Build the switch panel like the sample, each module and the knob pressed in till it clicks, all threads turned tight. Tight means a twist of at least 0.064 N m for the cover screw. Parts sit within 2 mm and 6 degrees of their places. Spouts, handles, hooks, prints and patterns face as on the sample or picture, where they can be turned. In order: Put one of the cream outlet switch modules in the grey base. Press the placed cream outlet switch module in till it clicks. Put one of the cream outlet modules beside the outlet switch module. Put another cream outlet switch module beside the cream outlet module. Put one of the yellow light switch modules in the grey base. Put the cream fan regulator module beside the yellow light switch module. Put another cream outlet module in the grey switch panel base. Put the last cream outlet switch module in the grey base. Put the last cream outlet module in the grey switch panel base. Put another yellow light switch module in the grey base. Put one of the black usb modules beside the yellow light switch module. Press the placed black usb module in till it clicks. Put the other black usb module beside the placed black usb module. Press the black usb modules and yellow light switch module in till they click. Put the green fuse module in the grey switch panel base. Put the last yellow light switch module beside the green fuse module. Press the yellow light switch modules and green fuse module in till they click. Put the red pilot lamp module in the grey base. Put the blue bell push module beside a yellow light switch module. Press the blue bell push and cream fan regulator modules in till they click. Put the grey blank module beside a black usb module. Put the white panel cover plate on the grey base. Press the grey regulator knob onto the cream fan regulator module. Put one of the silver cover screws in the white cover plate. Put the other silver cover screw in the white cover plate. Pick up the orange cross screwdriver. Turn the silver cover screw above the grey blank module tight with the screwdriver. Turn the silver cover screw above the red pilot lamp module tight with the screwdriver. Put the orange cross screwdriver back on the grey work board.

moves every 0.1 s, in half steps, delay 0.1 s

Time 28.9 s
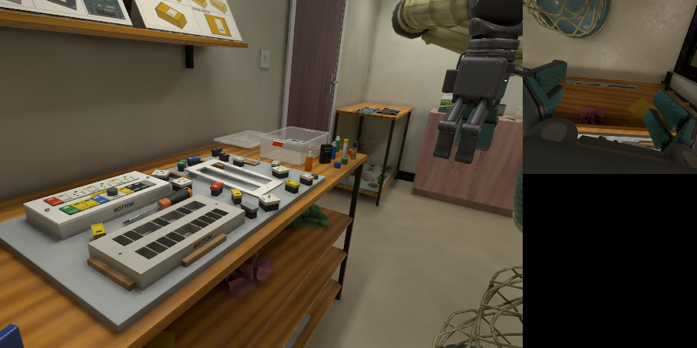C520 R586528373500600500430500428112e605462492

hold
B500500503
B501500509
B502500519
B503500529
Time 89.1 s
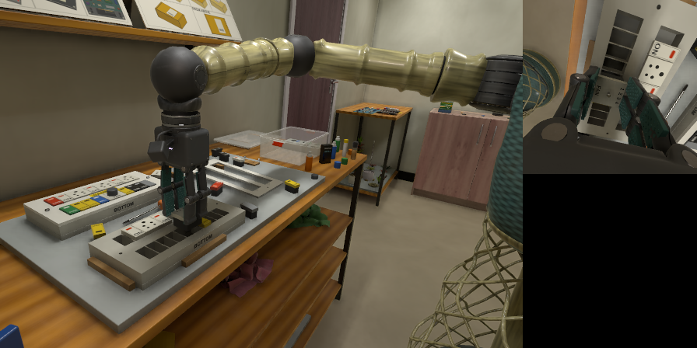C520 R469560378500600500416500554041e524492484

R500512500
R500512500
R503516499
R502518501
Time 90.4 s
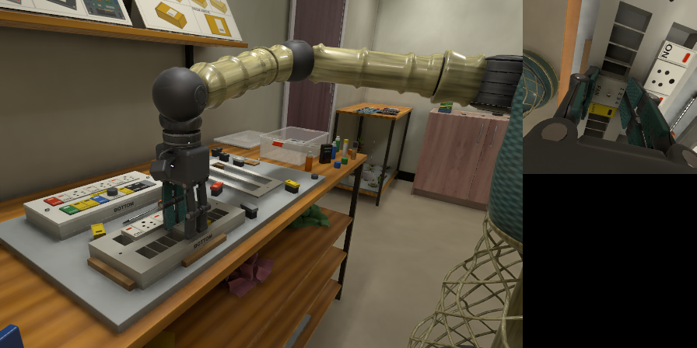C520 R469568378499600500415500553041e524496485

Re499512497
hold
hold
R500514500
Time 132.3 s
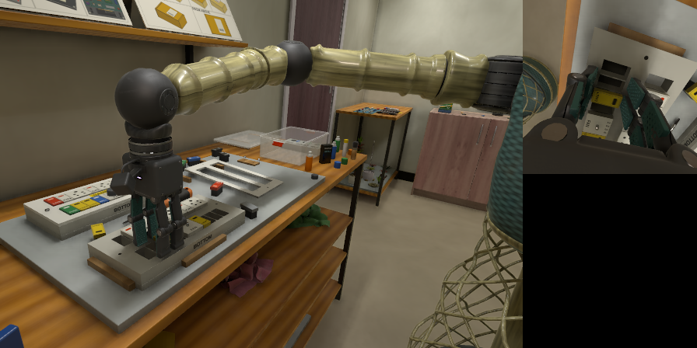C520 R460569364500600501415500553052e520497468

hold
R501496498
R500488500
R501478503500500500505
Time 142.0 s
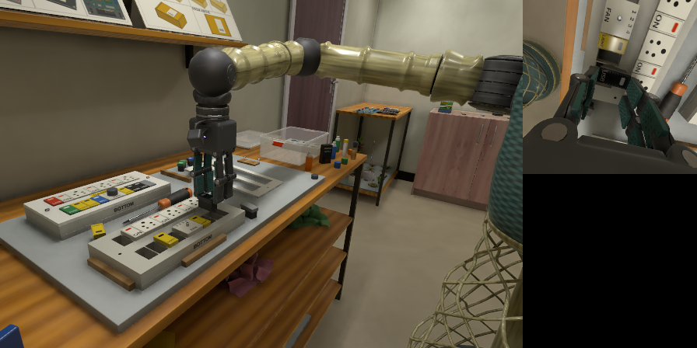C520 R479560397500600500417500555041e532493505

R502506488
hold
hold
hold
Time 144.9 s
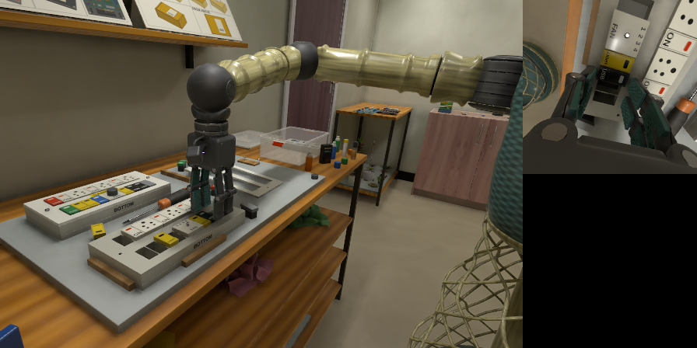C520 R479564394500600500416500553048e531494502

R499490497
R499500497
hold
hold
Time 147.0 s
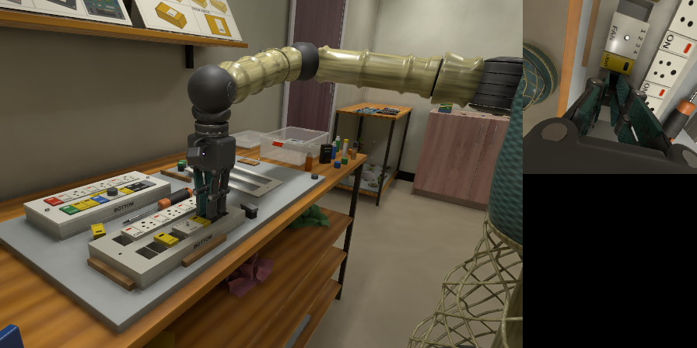C520 R478567393499600499416500554014e531496502

hold
hold
R502510501
R502496501
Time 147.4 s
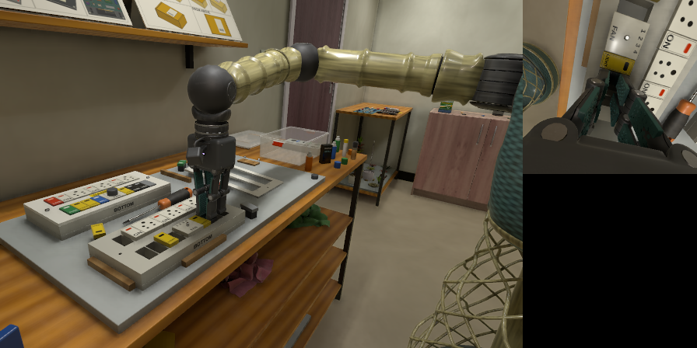C520 R478567393499600499416500554014e531496502

R502488501
R502484501501500498539
R499488508500506500500
R497496522500514500500
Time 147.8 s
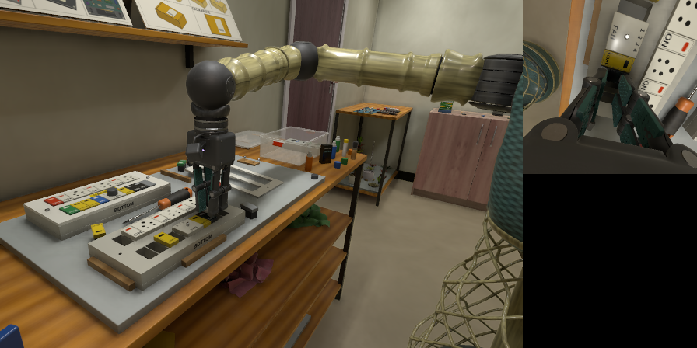C520 R479565394500600500416500554030e531495502

R495500545500522500500
R495500564500528500500
R494500585500532500500e534506560
R494500599500532500500e541508567
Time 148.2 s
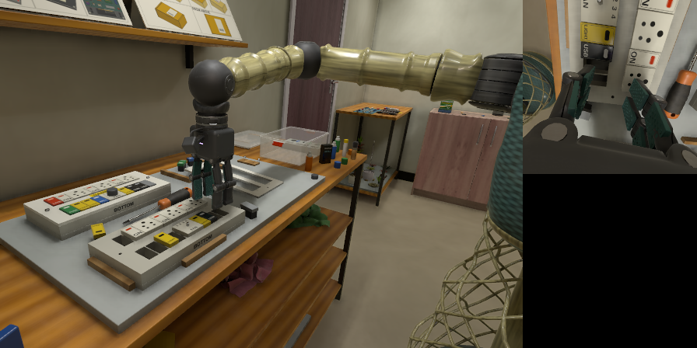C520 R477564405500600499427500568053e534494509

R492500605500532500500e544506568
R490498604502532501500e547504567
R492498605502532501500
R492498605501532498500
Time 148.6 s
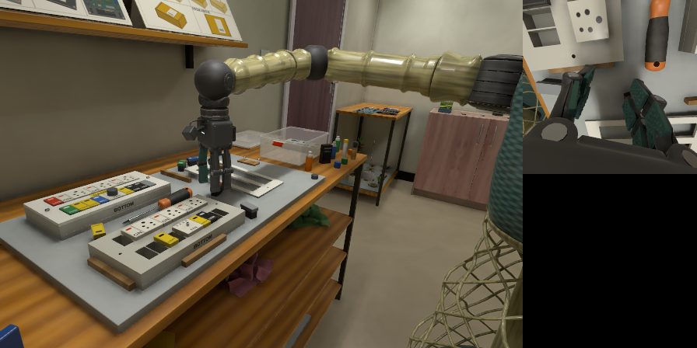C520 R475565428500600500446500584053e544496524

R492500605501532498500
R490500602502530501500
R490500602502530501500
R492498603502532501500e548508546
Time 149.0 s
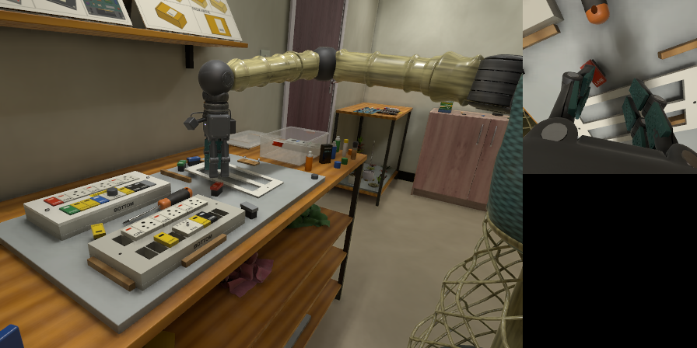C520 R473565451500600499467500595053e555496537

R492500605502532501500e548510544
R492500605500530500500e544508538
R490498602500530500500e543508536
R492498603502532501500
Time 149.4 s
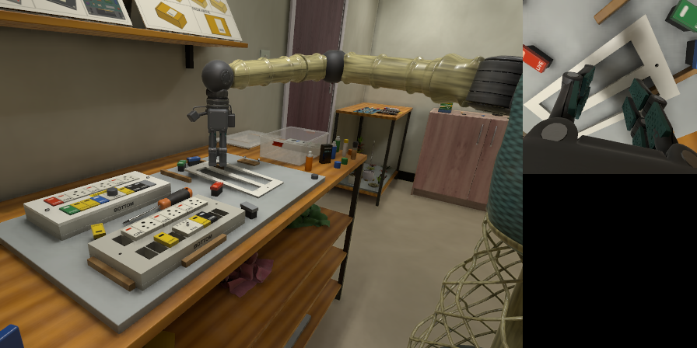C520 R471565474500600499491501600053e566497546

R492500603502532501500
R492500603500532500500
R490498602500532500500
R490498602502530501500
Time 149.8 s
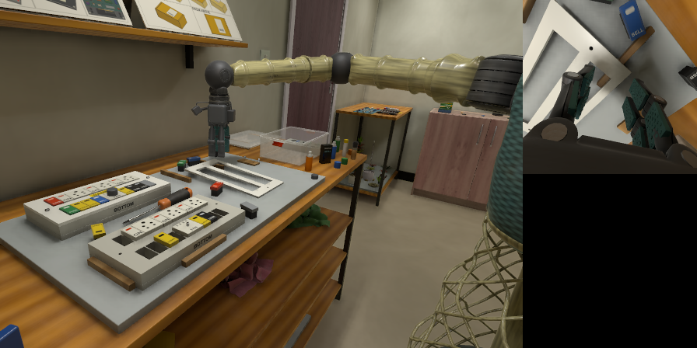C520 R469565497500600499515501599053e575499553

R493498601502530501500
R492500597502532501500
R493500582502532501500
R495502564503530499500
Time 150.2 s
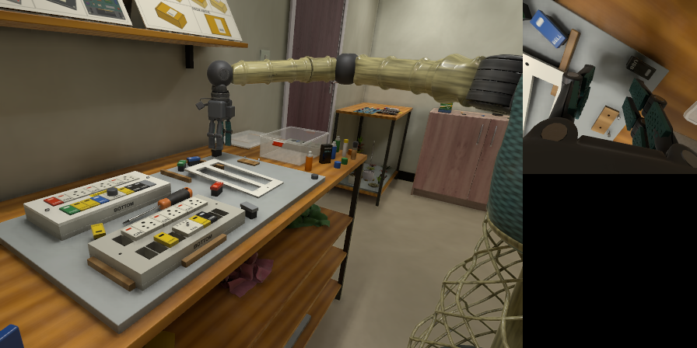C520 R466565519500600499539501592053e581499557

R497506541503524499500
R499506523502518501500
R502502507
hold
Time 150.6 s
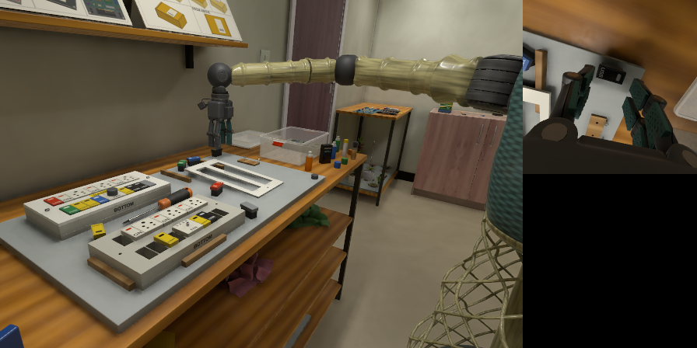C520 R465567529500600499553500585053e582499558

hold
hold
hold
hold
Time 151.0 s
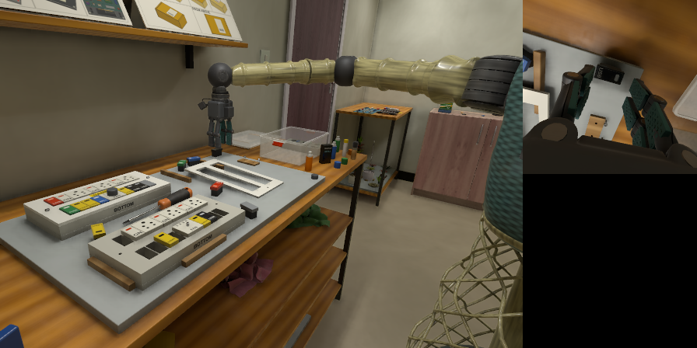C520 R465567529500600500553500585053e583499558

R503498492
R501498490
R501498492
hold
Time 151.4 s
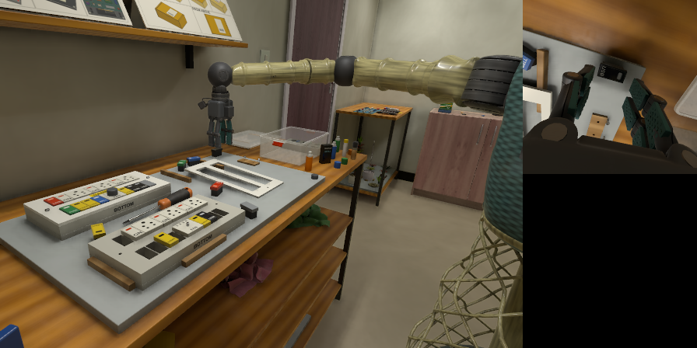C520 R466566527500600500553500585053e582499558

R503500499
hold
hold
R500508500
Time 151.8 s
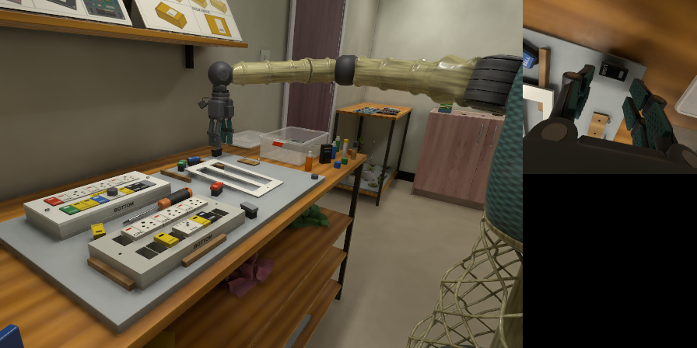C520 R466565527500600500553500585053e582499558

R500514500
R500520500
R500524500
R500520500
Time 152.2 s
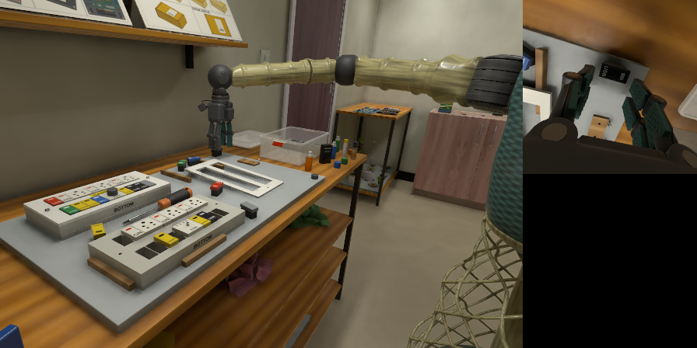C520 R466569526500600500553500585053e582499558

R500514500
R500508500
hold
hold
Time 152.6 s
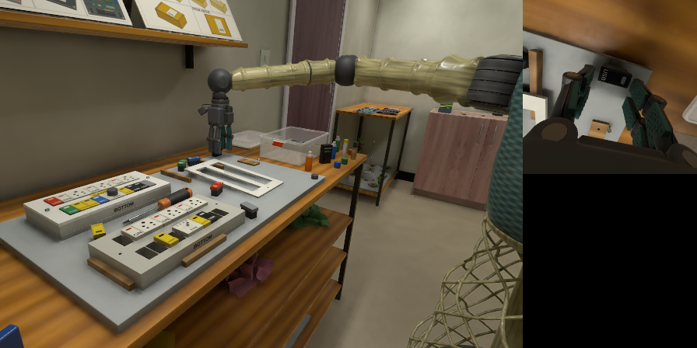C520 R466571527500600500553500585053e582500558

R501498498500500500479
hold
hold
hold
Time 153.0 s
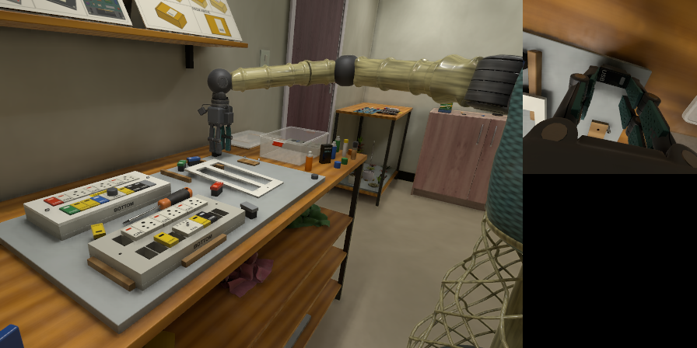C520 R465571527500600500553500585041e582500557

hold
R503498497
hold
hold
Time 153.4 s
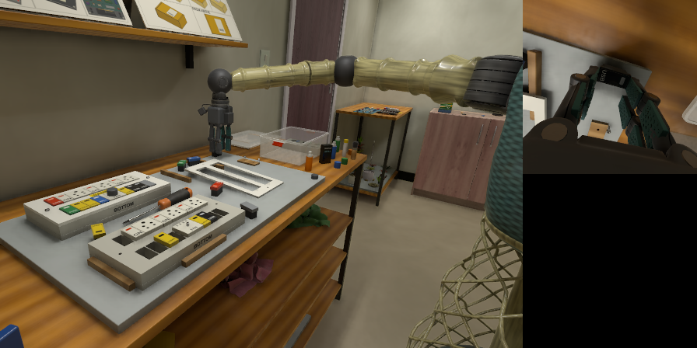C520 R466571527500600500553500585041e582500558

hold
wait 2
R500502500
R499502502
hold
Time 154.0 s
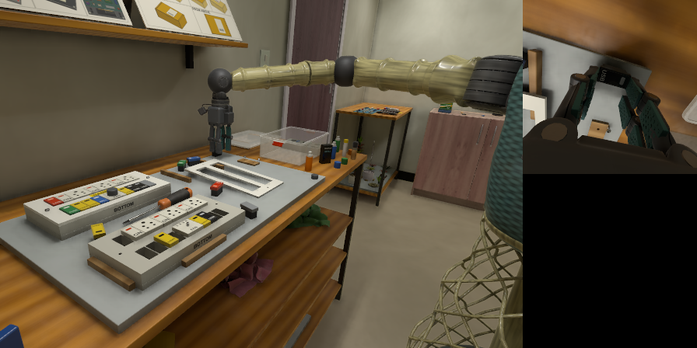C520 R466571527500600500553500585041e582500558

hold
R500502500e501512503
R499502502500500500512e500512500
Re500506500
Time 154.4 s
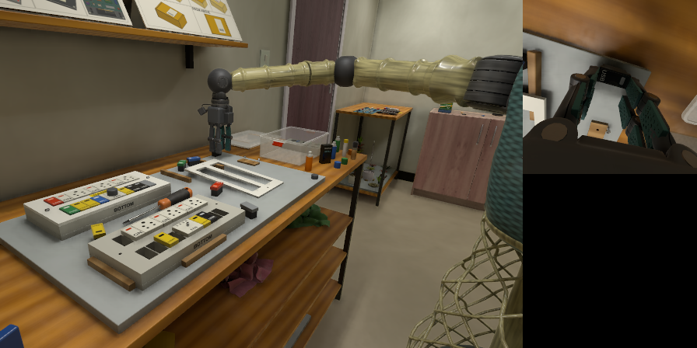C520 R465572527500600500553500585041e582501558

hold
hold
hold
R501490498
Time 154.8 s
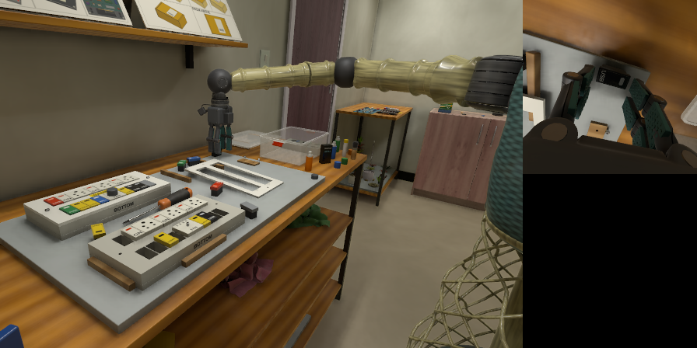C520 R465572528500600500553500585053e582501558

R501478498
R503468499
R503468497
R502484494
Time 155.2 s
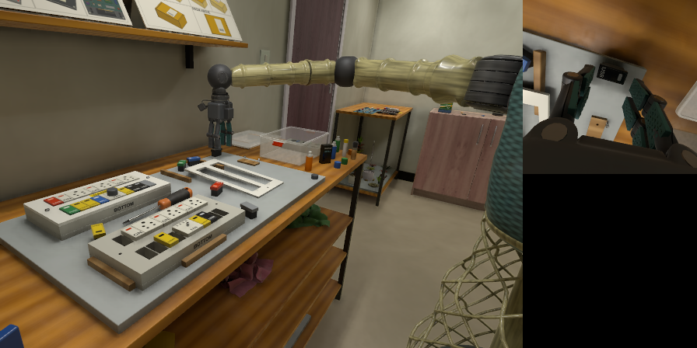C520 R465566528500600500553500585053e582500558

R501502496
hold
R501502498
hold
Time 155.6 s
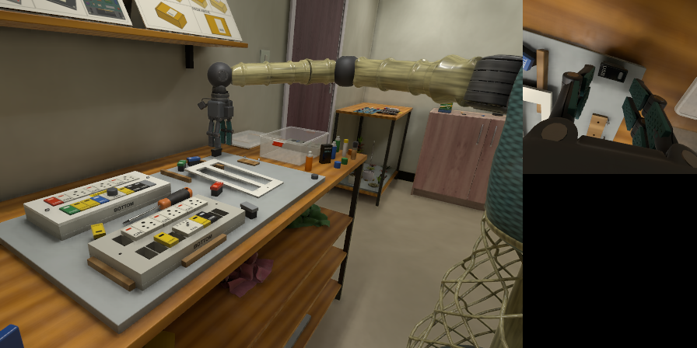C520 R465566527500600500553500585053e582500558

hold
R501494498
R500488500
R487492506
R471500516
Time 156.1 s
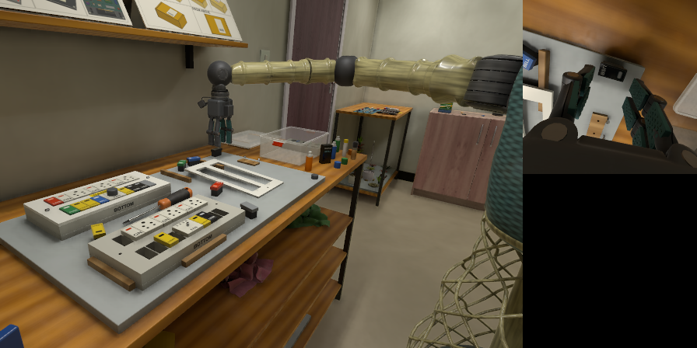C520 R465565528500600500553500585053e582500558

R466508518
R471510516
R485506512
hold
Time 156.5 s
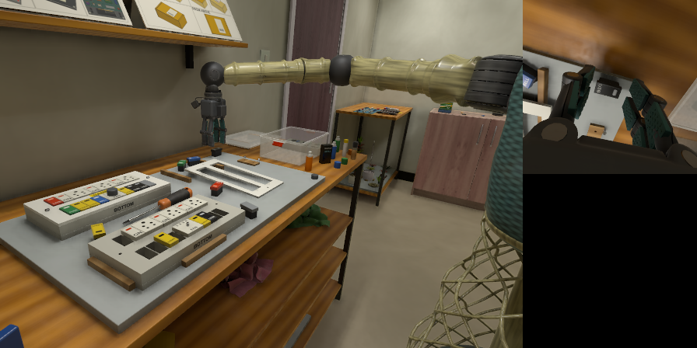C520 R458566532501600499553500585053e577500555

hold
hold
R499504496
R499512496
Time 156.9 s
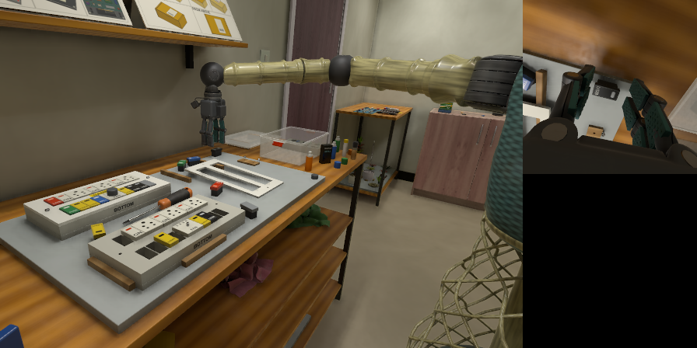C520 R458567532500600500553500585053e577499555

R501518496
R503518497
R501514498
R501510498
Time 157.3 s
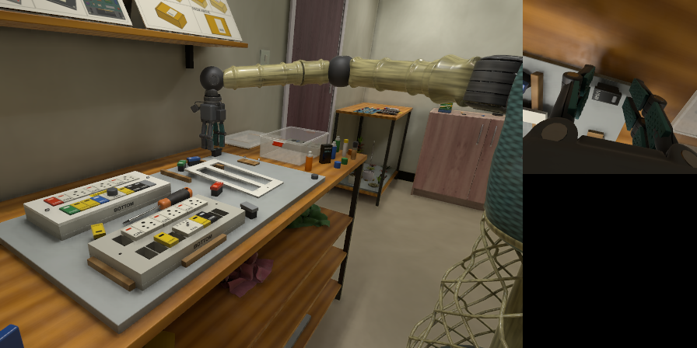C520 R458570532500600500553500585053e577500554

hold
R503502499
R503500499500500500478
hold
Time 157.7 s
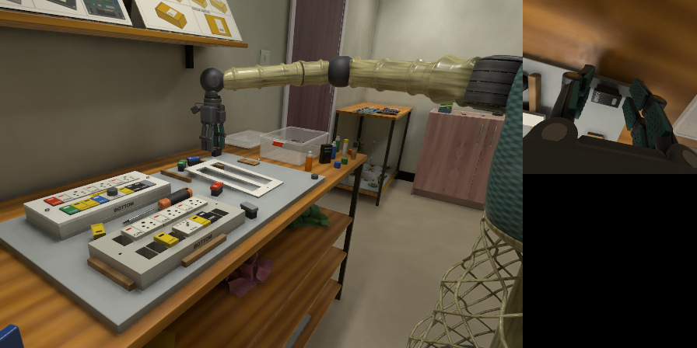C520 R458571532500600500553500585053e576500554

hold
hold
hold
hold
hold
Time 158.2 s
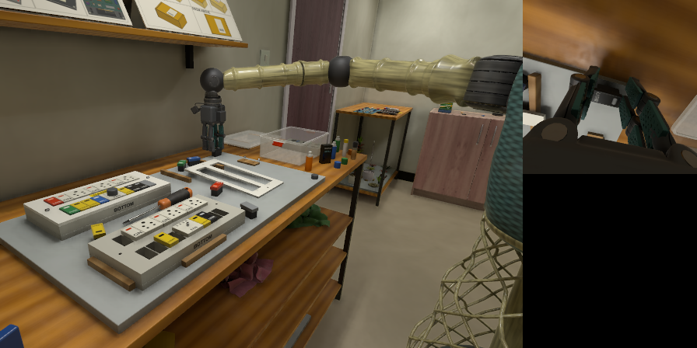C520 R458571532500600500553500585041e576500554

hold
R501502498
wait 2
R500490500
R501476498
R502460488500494500500
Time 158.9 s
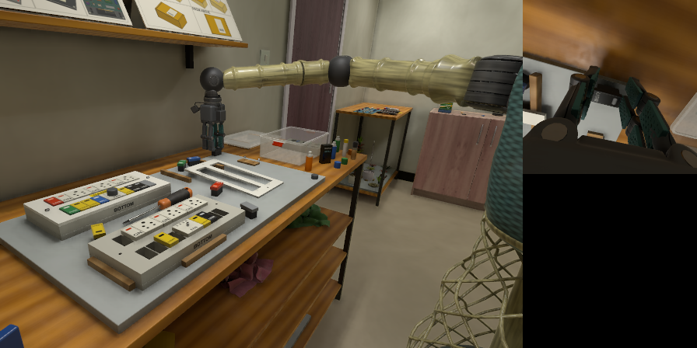C520 R458570532500600500553500585041e576500554

R505452474500486500500
R506456451500478500500
R508466427500472500500
R511480405500468500500
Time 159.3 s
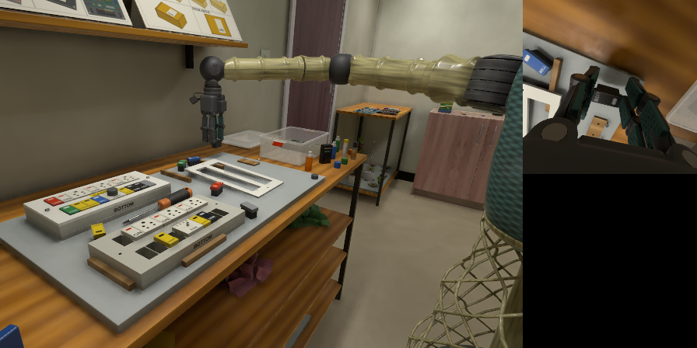C520 R459561525500600500542500591041e577498554

R516492391500468500500
R515498387500468500500e481506487
R515500387500468500500
R515502387499468497500
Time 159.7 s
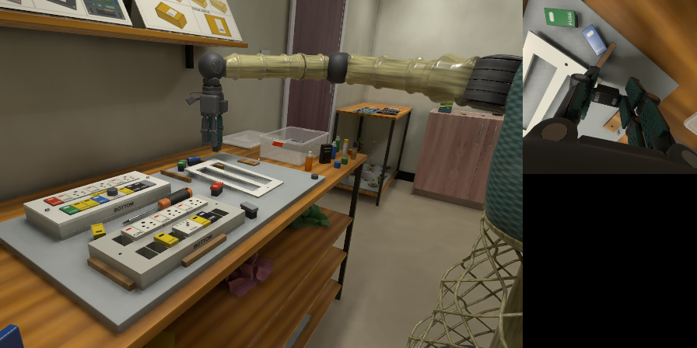C520 R462559502499600500519500598041e573497552

R514502391499470497500
R514504391498470499500
R513504394498468499500
R512502396498468499500e462504468
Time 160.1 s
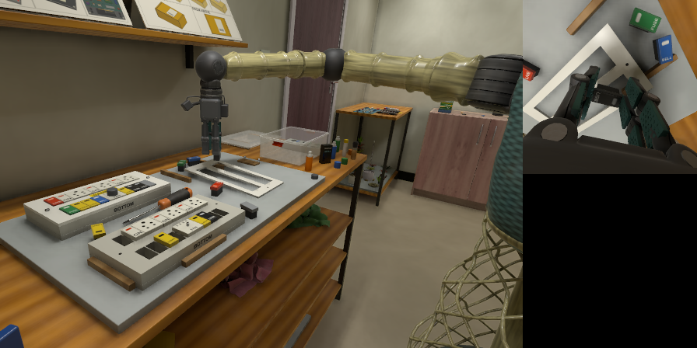C520 R466559476500600501495499600041e566496546

R511504398498470499500e463500466
R513504394498470499500e459498461
R515496387498468499500
R516496385500468500500
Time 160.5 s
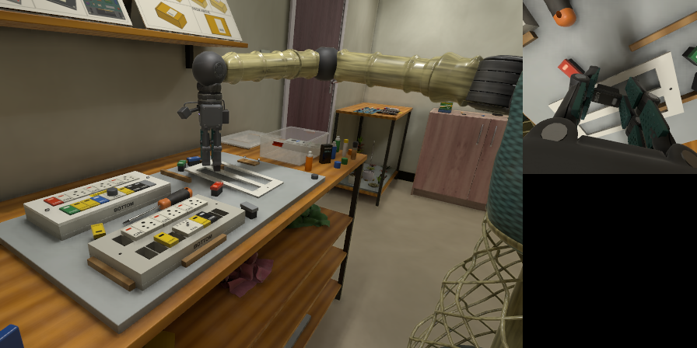C520 R468560454500600500471500596041e557495538

R515498389499468502500
R514498391498468499500
R514498391498470499500e454500442
R515498389500470500500
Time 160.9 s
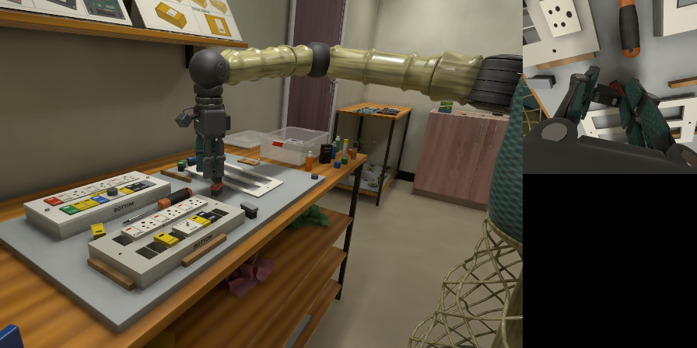C520 R472559429500600500449500586041e546493526

R515500389500468500500
R514498391498468499500
R515498395498470499500e460498431
R511500411499470502500e468502440
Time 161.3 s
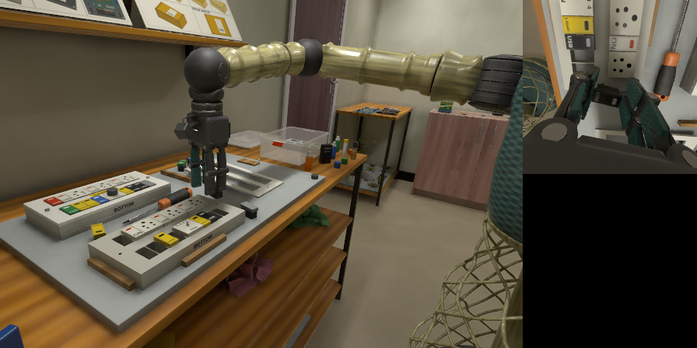C520 R475559405501600500430500572041e536492511

R509502431499470502500e476506454
R507504456498474499500
R505508474498482499500
R502506488500492500500
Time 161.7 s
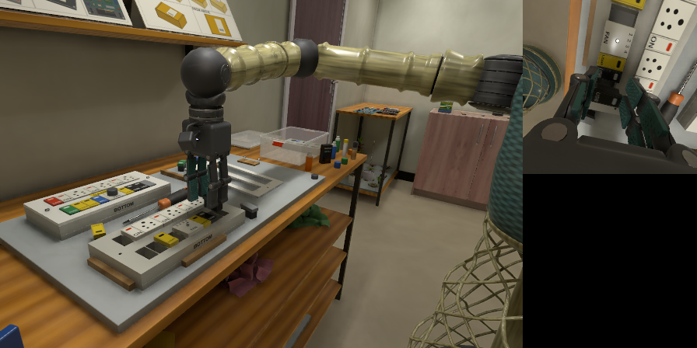C520 R477560392500600500417500556041e530493500

hold
hold
hold
R500500500
hold
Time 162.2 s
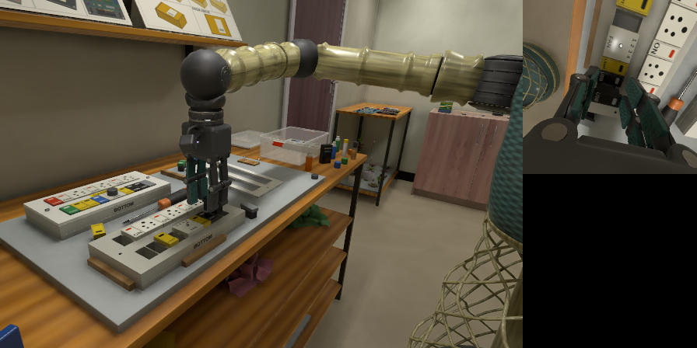C520 R477561391500600500416500554041e530493499

R500500500
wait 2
R502502501
R503506499500498500500
R503510499
R503514499
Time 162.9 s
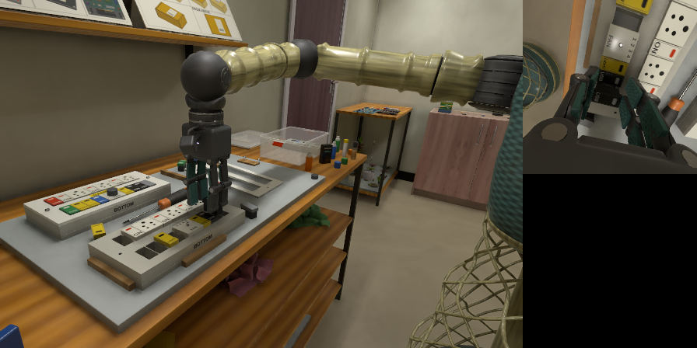C520 R477562391500600500415500553041e530494499

R500518500
R500518500
R500514500
hold
